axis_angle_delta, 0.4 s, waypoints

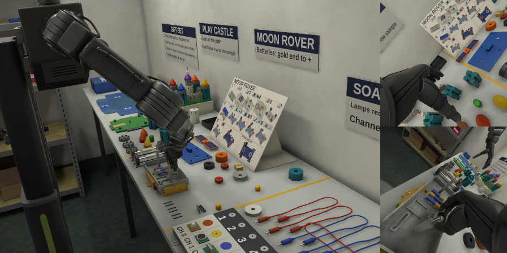R 352 -83 859, 0 0 -100, 1 100 0, 21, tips 13 23 104, 20 57 105, 5 57 105, -9 36 47, -18 35 43. L 410 357 962, 0 0 -100, -98 18 0, 81, tips 13 10 103, 18 -89 104, 3 -90 105, -11 -90 102, -24 -88 86. Base. Camera 10 -1221 1451, 33 88 -35, 92 -38 -9

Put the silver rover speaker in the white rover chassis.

right position: 0.0 0.1 -0.5; rotation: 0.72 -0.61 0.33 0.6; gripper: 0.7; thumb: 0.0 1.1 -0.3; index: -0.1 -0.5 -0.1; middle: 0.0 -0.6 -0.2; ring: 0.0 -0.1 0.1; little: 0.1 -0.1 0.1
left position: 0.0 0.0 0.0
base: 0.0 0.0 0.0
